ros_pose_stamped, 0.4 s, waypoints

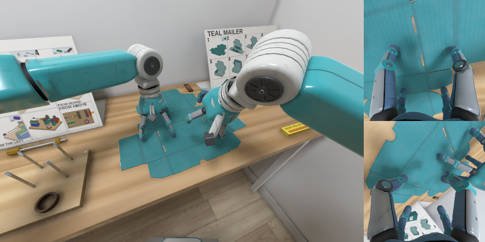R 437 -62 927, 52 23 -82, 77 30 57, 87, tips 0 -50 123, 50 0 123, 0 50 123, -50 0 123. L 482 96 845, 0 0 -100, -84 54 1, 124, tips 0 69 125, 71 0 124, 0 -69 125, -64 0 127. Base. Head 1 43. Camera 158 1 1170, 73 1 -69, 1 -100 0
right_pose: {position: {x: 0.4366, y: -0.0623, z: 0.9267}, orientation: {x: 0.538, y: 0.789, z: 0.251, w: 0.158}}
right_gripper: {position: 0.0866}
right_thumb: {thumb_x: 0.0000, thumb_y: -0.0500, thumb_z: 0.1231}
right_index: {index_x: 0.0500, index_y: 0.0000, index_z: 0.1232}
right_middle: {middle_x: 0.0000, middle_y: 0.0500, middle_z: 0.1232}
right_ring: {ring_x: -0.0500, ring_y: 0.0000, ring_z: 0.1232}
left_pose: {position: {x: 0.4820, y: 0.0963, z: 0.8449}, orientation: {x: 0.482, y: -0.876, z: -0.002, w: 0.001}}
left_gripper: {position: 0.1238}
left_thumb: {thumb_x: 0.0000, thumb_y: 0.0686, thumb_z: 0.1249}
left_index: {index_x: 0.0712, index_y: 0.0000, index_z: 0.1241}
left_middle: {middle_x: 0.0000, middle_y: -0.0686, middle_z: 0.1251}
left_ring: {ring_x: -0.0636, ring_y: 0.0000, ring_z: 0.1267}
base: {forward: 0.0000, left: 0.0000, turn_left: 0.000}
head: {pan: 0.014, tilt: 0.755}

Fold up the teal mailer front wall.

right_pose: {position: {x: 0.3976, y: -0.0510, z: 0.9129}, orientation: {x: 0.539, y: 0.813, z: 0.188, w: 0.111}}
right_gripper: {position: 0.0867}
right_thumb: {thumb_x: 0.0000, thumb_y: -0.0497, thumb_z: 0.1230}
right_index: {index_x: 0.0504, index_y: 0.0000, index_z: 0.1232}
right_middle: {middle_x: 0.0000, middle_y: 0.0504, middle_z: 0.1232}
right_ring: {ring_x: -0.0504, ring_y: 0.0000, ring_z: 0.1232}
left_pose: {position: {x: 0.4839, y: 0.0984, z: 0.8479}, orientation: {x: 0.168, y: -0.986, z: -0.005, w: 0.005}}
left_gripper: {position: 0.1261}
left_thumb: {thumb_x: 0.0000, thumb_y: 0.0726, thumb_z: 0.1229}
left_index: {index_x: 0.0728, index_y: 0.0000, index_z: 0.1232}
left_middle: {middle_x: 0.0000, middle_y: -0.0726, middle_z: 0.1231}
left_ring: {ring_x: -0.0728, ring_y: 0.0000, ring_z: 0.1233}
head: {pan: 0.012, tilt: 0.754}
